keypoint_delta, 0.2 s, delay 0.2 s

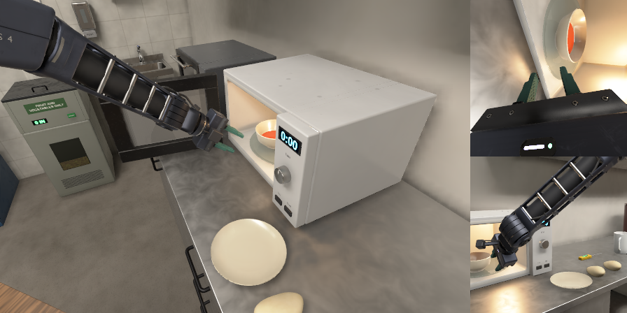R -22 421 672, 71 64 30, 57 -77 29, 44. Camera 546, -3 58 82, 100 5 0

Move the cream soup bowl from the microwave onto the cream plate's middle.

R511519526500496511498494508
